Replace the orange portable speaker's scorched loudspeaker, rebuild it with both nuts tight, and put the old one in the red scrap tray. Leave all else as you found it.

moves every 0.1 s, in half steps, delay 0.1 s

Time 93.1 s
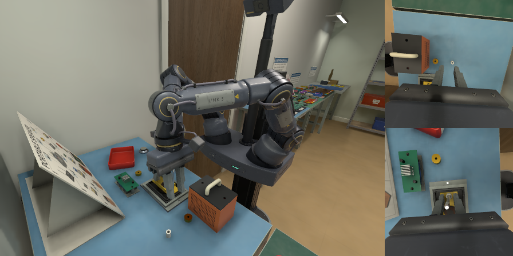C523 R473615391477595523571500571019e481528449 L494587341512598487429500430024e557522380

L534498519518500518500
L524498514512500512500
L512498510508500506500
hold
L502500502
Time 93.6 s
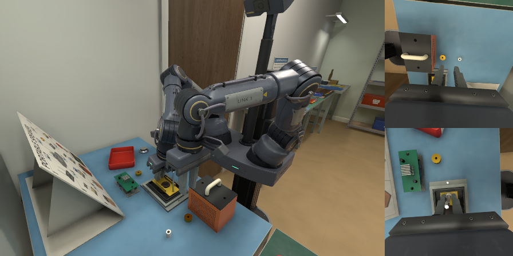C523 R473615391477595523571500571014e481529449 L500587345500600500429500430024e571515376

hold
hold
hold
R500498504
L500498504
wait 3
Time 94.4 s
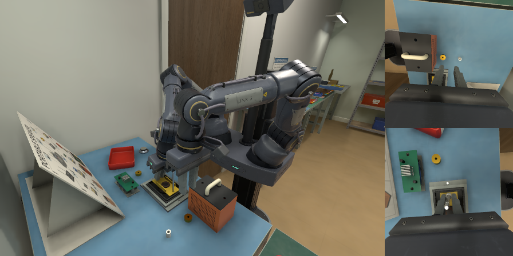C523 R473615391477595523571500571014e481528449 L500587345500600500429500429024e571516376

R500486502
R500468502
R502448502
R502432502e506482514
R500426502e506482516
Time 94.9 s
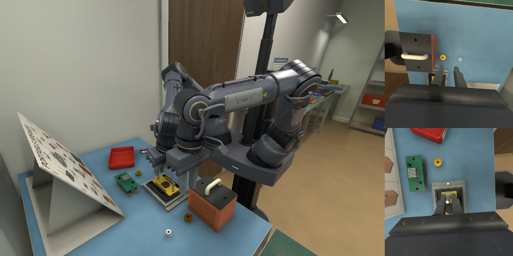C523 R473607391477595523571500571014e482526451 L500587345500600500429500429024e571516376

R500424502
R502422502
R500426506
R490440532
R475458564
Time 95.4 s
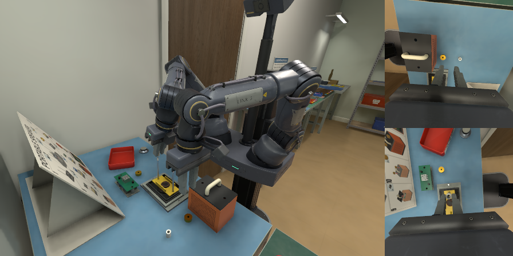C523 R472586393477595523571500571014e485518458 L500587345500600500429500429024e571516376

R465478587
R463494597 L500500506500500500533
R460504601 L492506520
R465512593e493480578 L481514542
R473544572 L469524568
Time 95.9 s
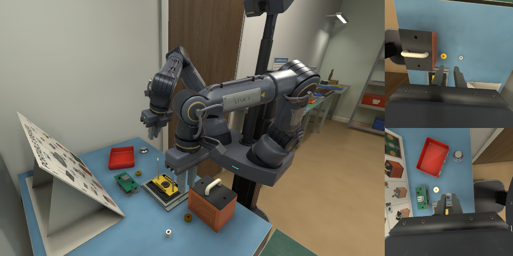C523 R462584416477595523571500571014e483510477 L499588348500600500429500429025e571516377

R483576546 L459532585
R492596522 L455536593
R498600506 L457534591
R502598500 L461530585
R504588502 L465526575
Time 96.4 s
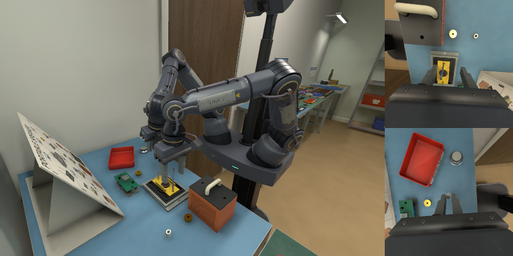C523 R459607425477595523571499571014e478513481 L487597371500600500429500429057e563516383

R502566502 L477518554
R502546500 L485512534
R502530500 L496506516
R502518500498500500511 L500500506
R502508500e492510500
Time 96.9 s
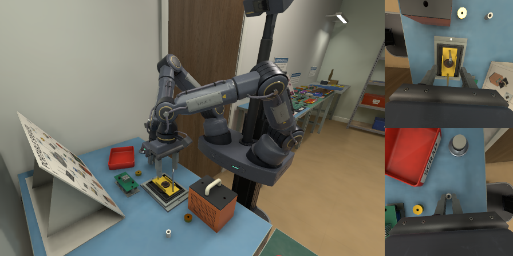C523 R459622425477595523571500571014e474519474 L482601382500600500429500429057e556518387

hold
R502500500
hold
hold
hold
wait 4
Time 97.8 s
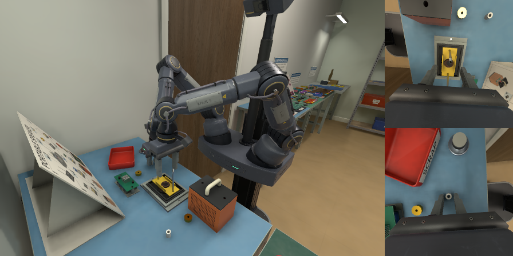C523 R459622425477595523571500571025e473520474 L482601382500600500429500429057e556518387

R502498498
hold
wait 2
R502474502 L502512500
R502448502 L502530502
R502420500 L502546502
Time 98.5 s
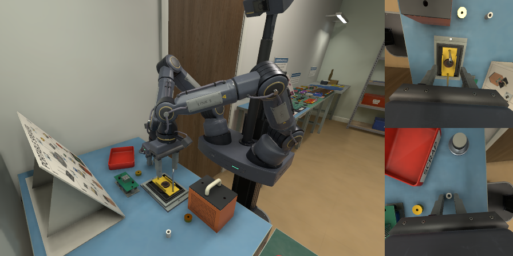C523 R459619425477595523571500571025e475518476 L482603382500600500429500429057e556519387

R502400500 L502552500
R502390500 L502550500
R500394500 L502538500
R496416490496500496500 L502528500
R492446482490500490500 L502518500500500502484
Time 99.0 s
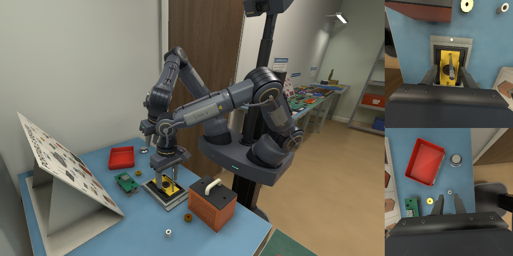C523 R459592424478595522571500571025e482509484 L482616382500600500429500429057e552523385

R490470480482500482500 L502510500
R494486482476500476500
R494496482476500476500e478512526
R494496482478500480500
R498498488486502488500
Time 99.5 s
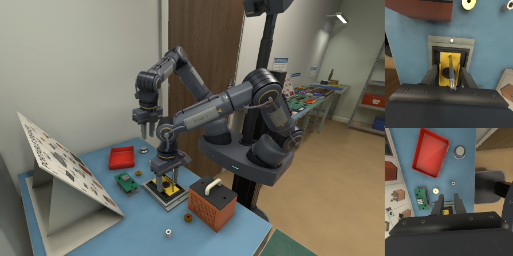C523 R456587419494600506571500571025e480510489 L482617382500600500429500429057e552523385

hold
hold
hold
hold
hold
L502486502
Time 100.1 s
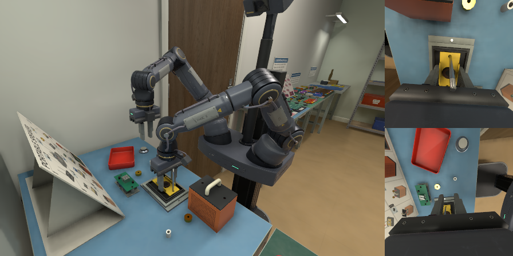C523 R456587417500600500571500570025e478511491 L482618382500600500429500429046e552523385

L502472502
L502452500
L502434500
L502424500
L502416500
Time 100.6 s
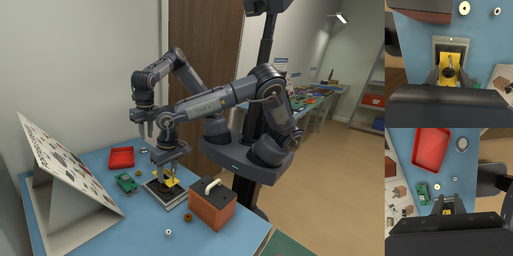C523 R456587418500600500571500570025e478511491 L482606382499600500429500429046e555519386

L502416500
L506418498
L526436488
R504500498500500500521 L550456477
R516502482 L571478465
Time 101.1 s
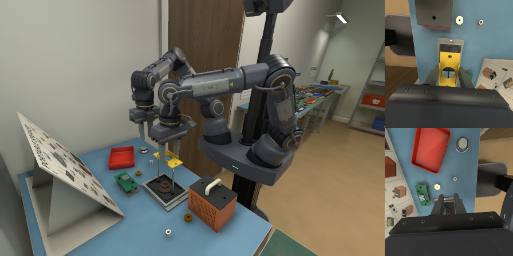C523 R456587418500600500571500570025e478511491 L485586380499600500429500430046e561513389

R529506462498498498500 L583494459
R545512439496498496500 L587500457
R559518421494500494500 L583498457
R563520415494502496500 L571498465
R565520413494500496500 L560500471
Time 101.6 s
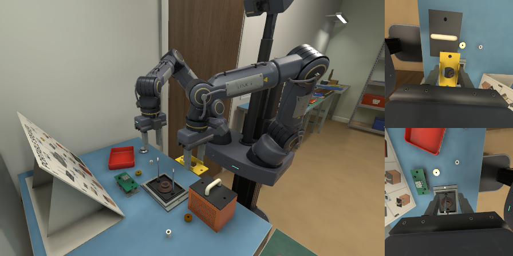C523 R467590403504600497571499570046e477514482 L506585369499600500429500429046e579505385

R557516421494500496500 L542500481
R551514433494500494500 L528498488
R537510451 L514498494
R524506470496500498500 L504498500
R510502488
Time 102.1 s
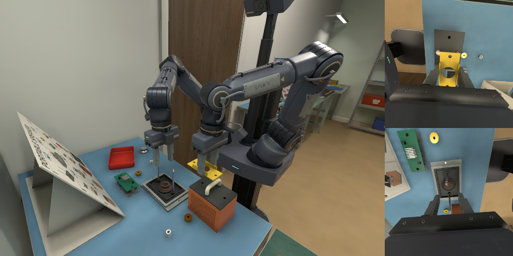C523 R480594384507600493571500570046e478520465 L515585365499600500429500429046e588503385

hold
hold
R502498502
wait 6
R500518504
R500542504e486520494
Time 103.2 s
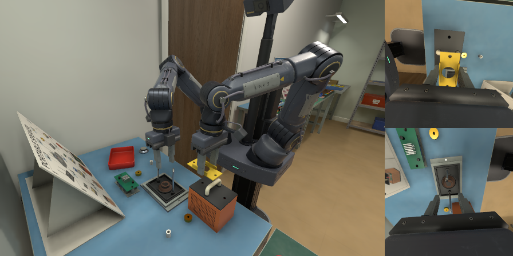C523 R480595383507599492571500570046e477520465 L515585365500600500429500429046e588503385

R500566502
R500578502
R502572502
R500554502
R500538502
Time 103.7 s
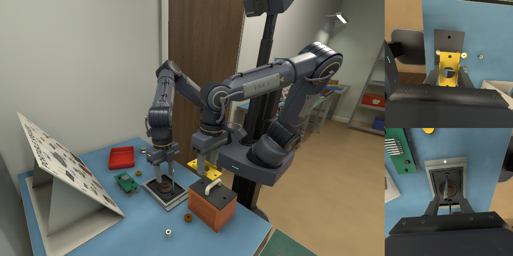C523 R480612384507599493571500570046e474526462 L515585365500600500429500429046e588503385

R500526502
R502514502
hold
hold
R500496500500500500480
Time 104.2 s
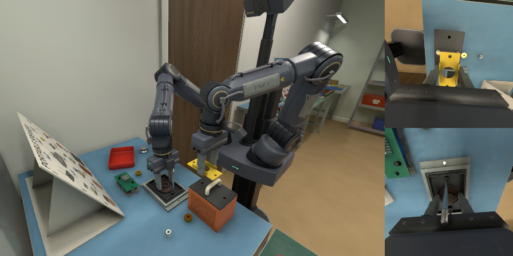C523 R480618384507599493571500570046e473528460 L515585365500600500429500429046e588503385

hold
R502498502
hold
hold
hold
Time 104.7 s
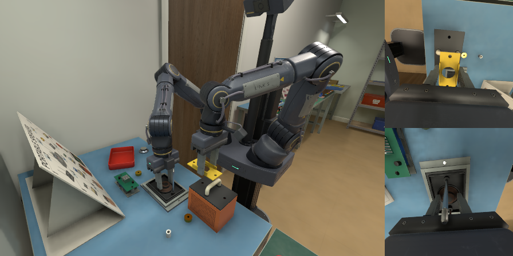C523 R480618384508599493571500570031e473528460 L515585365500600500429500429046e588503385

hold
hold
R500478500
R504458504
R522454520
R535462539
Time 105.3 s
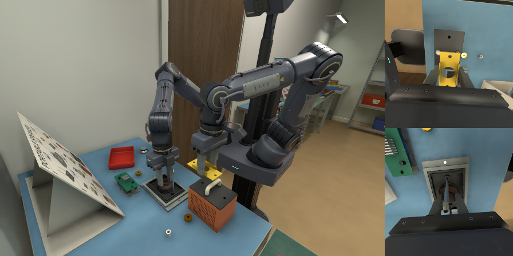C523 R481612384507599492571500570031e475524463 L515585365500600500429500429046e588503385

R523476560
R497490576
R455498573
R421500559e475504556
R409500553
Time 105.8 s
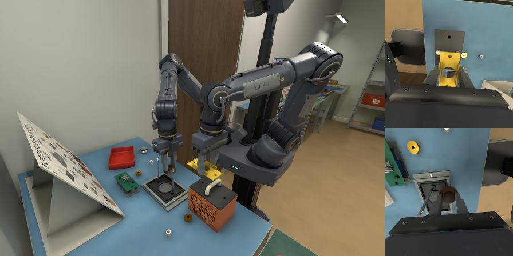C523 R478608401507599492571500570031e473518479 L515585365499600500429500429046e588503385

R405500553
R405498553
R405498553
R407498553
R407500553
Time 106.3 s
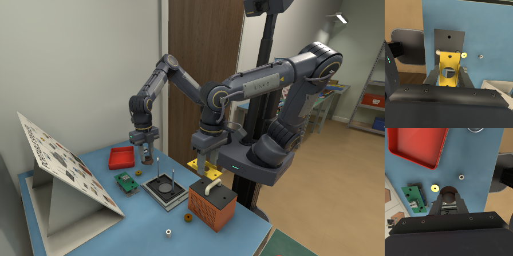C523 R452608415508599492571500570031e469521490 L514585365500600500429500429046e588503385

R407500551
R409498551
R419498547
R429500541
R452502527
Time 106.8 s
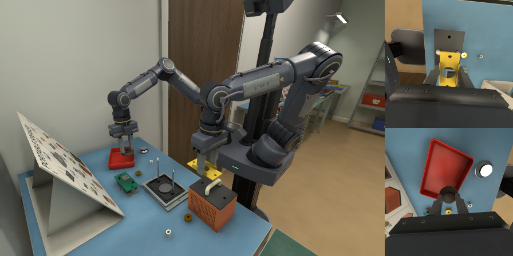C523 R428609428508599492571500570031e464526495 L514585365500600500429500429046e588503385

R472504516
R490504508
Re494508502
R502498500
hold
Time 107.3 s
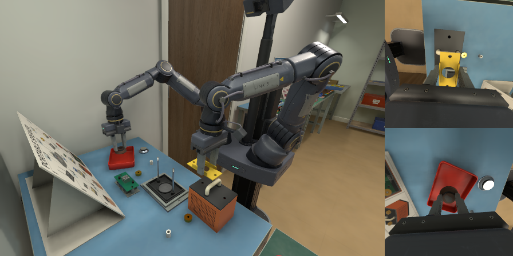C523 R422610432508599493571500570031e463528496 L514585365500600500429500429046e588503385

hold
R502498500
hold
R502498498
hold
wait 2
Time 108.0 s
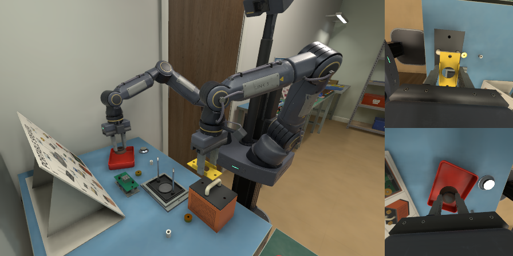C523 R422610431508599493571500570031e463528496 L514585365500600500429500429046e588503385

R504516502
R504532502
R502540500
R502538500
R502530500
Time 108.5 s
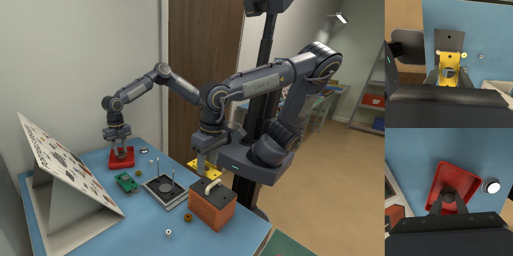C523 R422618431508599493571500570031e461531495 L514585365500600500429500429046e588503385

R502518500500500500515
hold
R500500502
hold
hold
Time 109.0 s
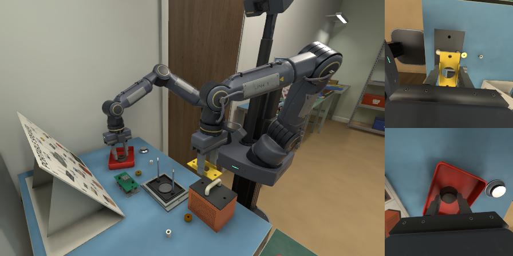C523 R422620431508599493571500570046e460532495 L514585365500600500429500429046e588503385

hold
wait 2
R504476500
R504456502500498502500
R510456508500488502500
R518466516500478500500
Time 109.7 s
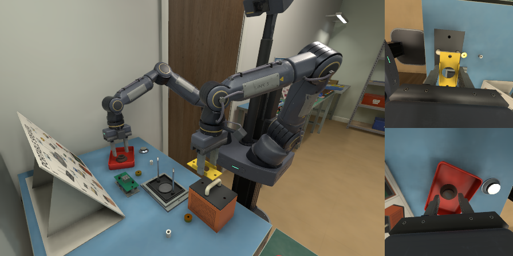C523 R422615432507599493570500572046e461530495 L514585365500600500429500429046e588503385

R524480524500470500500
R528492528500466500500
R528498526500464500500
R526498528500464500500
R528498528500462500500
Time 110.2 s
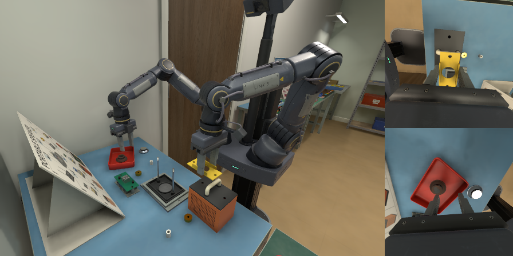C523 R429612439509599495542500591046e465525502 L514585365500600500429500429046e588503385

R528498528500462500500
R528498528500464500500e506496524
R528498528500464500500
R528498528500464500500
R528498528500462500500
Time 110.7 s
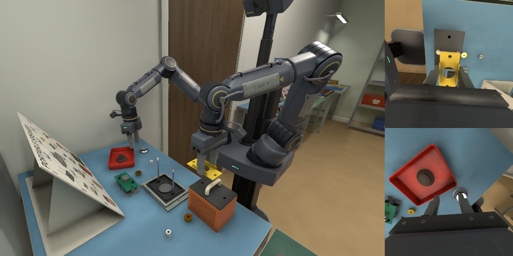C523 R436612447510599499508500600046e468522509 L514585365500600500429500429046e588503385

R528498528500462500500
R528500528502464500500
R522506520502474500500
R514512514500482498500
hold
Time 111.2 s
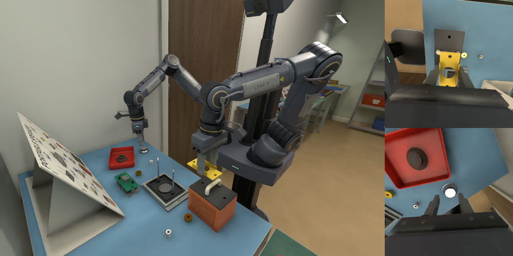C523 R442613453510599502480500598046e470520513 L514585365500600500429500429046e587503385

R504502502500498500500
hold
hold
hold
R504510502
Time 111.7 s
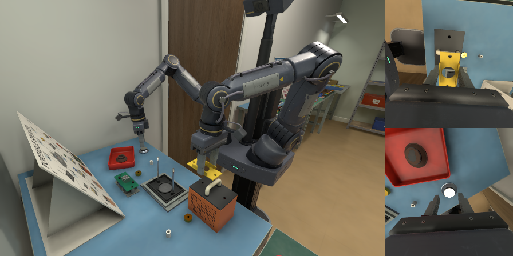C523 R442614453510599502479500598046e470521513 L514585365500600500429500429046e587503385

R506522502
R506528502
R504524502
R504520500
R504516500
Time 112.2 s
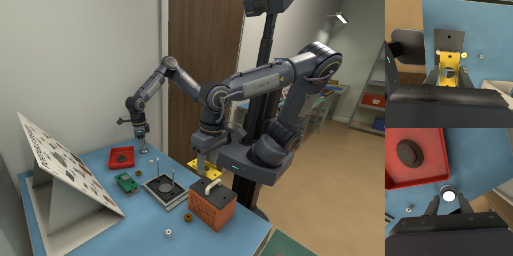C523 R443620453510599502479500598046e468523513 L514585365500600500429500429046e588503385

R502508502
hold
R502498500
R502498500500500500480
hold
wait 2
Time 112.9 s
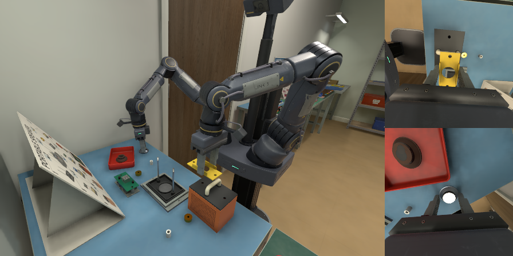C523 R443621453511599502479500598046e468524513 L514585365500600500429500429046e588503385

hold
hold
hold
hold
R502478500
R502456498
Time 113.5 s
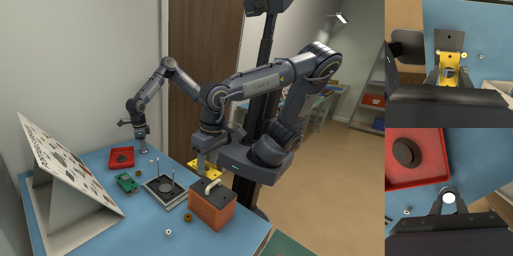C523 R443621453511599502479500598031e468524513 L514585365500600500429500429046e588503385

R506440494500502500500
R516440484500506500500
R539460457500518500500
R559484431500530500500e497496466
R569496417500536500500
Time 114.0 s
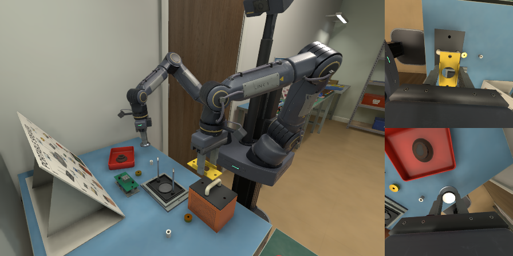C523 R450609444510599501492500600031e472518509 L514585365500600500429500429046e587503385

R569498415500536500500
R571498415500536500500
R571498415500536500500
R571498415498538500500
R569498415498536500500
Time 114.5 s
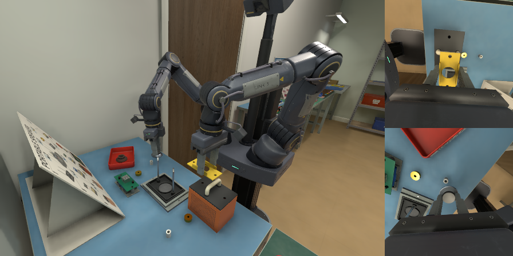C523 R467609423510599498522499598031e471517497 L514585365500600500429500429046e587503385

R571498415500536500500
R569498413500538500500
R557498413500538500500e509514424
R537498415498536500500e507520426
R507498416498534500500
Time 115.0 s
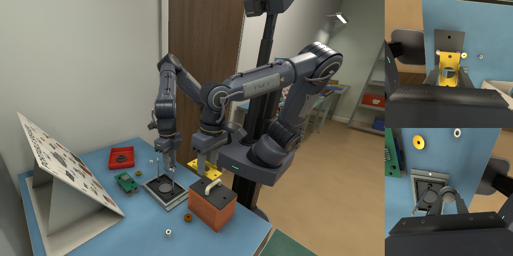C523 R484609397509599495557500582031e474520472 L515585365500600500429500429046e588503385

R481500422498530500500
R477516446500522500500
R482528468500514502500
R490532488
R498528498498502500500
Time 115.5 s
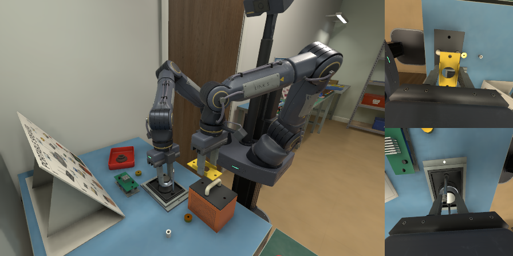C523 R480613384507600493571500571031e474526462 L515585365500600500429500429046e588503385

R502516502
hold
hold
hold
R500498502
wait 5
R502502502
R502506500
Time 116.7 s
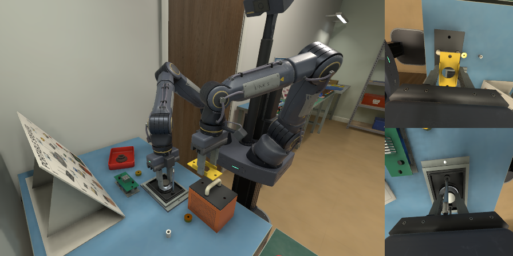C523 R480616384507599492571500570031e473527460 L515585365500600500429500429046e588503385

R502508500
R500506502
R500506502
R502496500
R502492500
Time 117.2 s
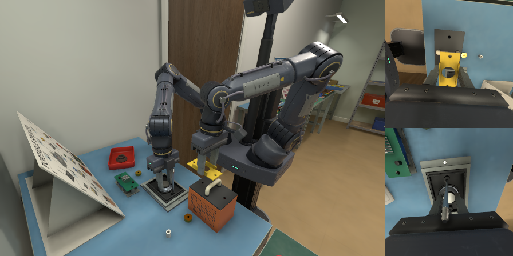C523 R480618384507599493571500570031e473528460 L515585365500600500429500429046e588503385

hold
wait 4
R502496502
R500494504
hold
R500500504
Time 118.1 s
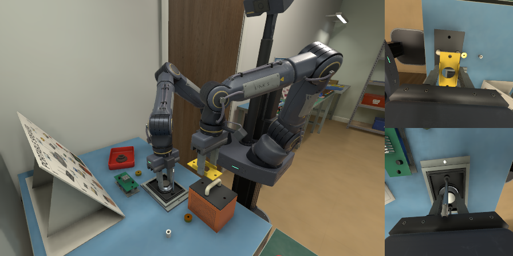C523 R480617384507599492571500570031e473527460 L515585365500600500429500429046e588503385

R500506502
R500508502
R502498502
hold
hold
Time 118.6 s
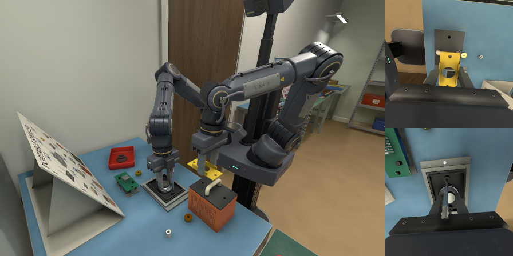C523 R480617384507599493571500570031e473527460 L515585365500600500429500429046e588503385

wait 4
R500498502
R500496502
R500494500
R502496496
R502502496
R502506500
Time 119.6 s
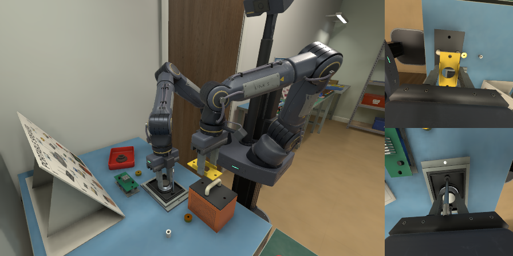C523 R480617383507599493571500570031e473528460 L515585365500600500429500429046e588503385

R502498502
hold
R500496500
R500498500
hold
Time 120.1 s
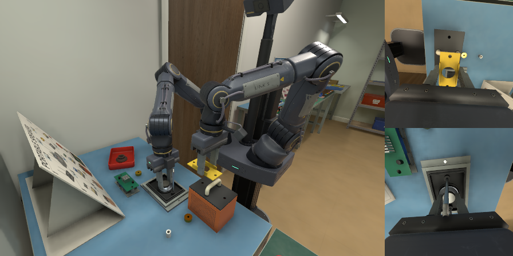C523 R480617383507599493571500570031e474528460 L515585365500600500429500429046e588503385

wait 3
R500496502
R502494502
R504496504
R506502504
R504506502
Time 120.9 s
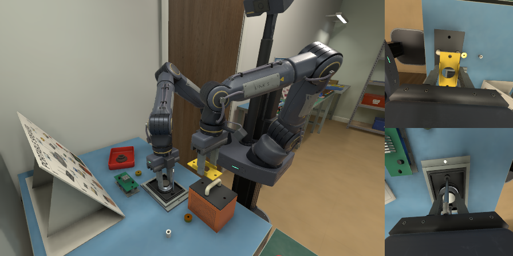C523 R480616383507599492571500570031e474527460 L515585365500600500429500429046e588503385

R502508502
R502498502
hold
hold
hold
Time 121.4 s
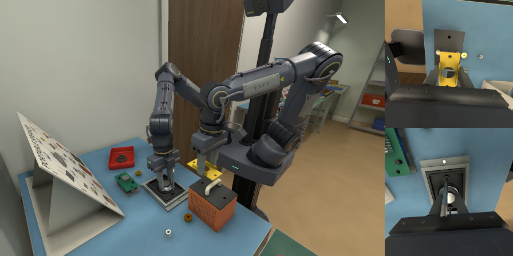C523 R481617383507599493571500570031e474527460 L515585365500600500429500429046e588503385

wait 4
R500496502
R498494502
R496496500
R496502500
R498506502
R500508502
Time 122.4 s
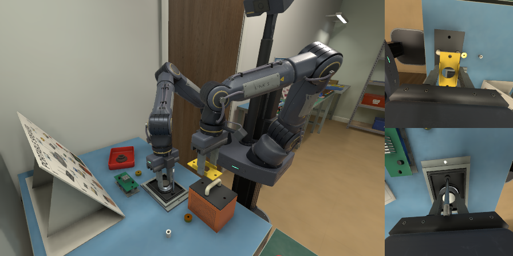C523 R480617383507599493571500570031e473528460 L515585365500600500429500429046e588503385

R500498502
hold
hold
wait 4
R502496502
R502494502
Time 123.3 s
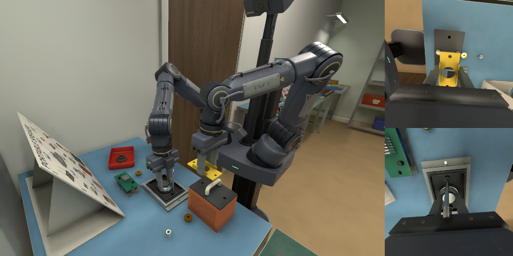C523 R480617383507599493571500570031e473528460 L515585365500600500429500429046e588503385

R504496502
R506500504
R504504504
R502506502
R502508502
